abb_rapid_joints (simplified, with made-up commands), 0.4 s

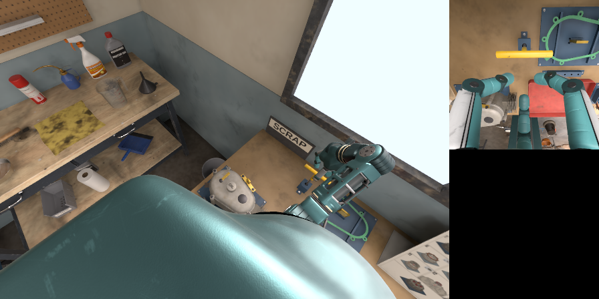R joints 8 29 93 37 -101 127, 547 0 249, 0 0 -100, -51 -86 0, 38, tips 0 -27 153, 23 14 152, -23 14 152. Torso joints 841. Base. Camera 78 49 900, 36 37 -86, 72 -69 0
MoveAbsJ [8.1,28.6,93.1,37.4,-101.2,126.7], v10, fine, tool0;
g_MoveTo 37.8;
Set_thumb [0.0,-27.3,152.5];
Set_index [23.5,13.6,152.3];
Set_middle [-23.5,13.6,152.3];
Set_torso [840.6];
Set_base [0.0,0.0,0.0];

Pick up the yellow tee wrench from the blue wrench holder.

MoveAbsJ [7.8,30.0,86.4,36.8,-96.9,123.7], v80, fine, tool0;
g_MoveTo 38.0;
Set_thumb [0.0,-27.1,152.5];
Set_index [23.9,13.6,152.4];
Set_middle [-23.9,13.6,152.4];
Set_base [-0.2,0.0,0.0];
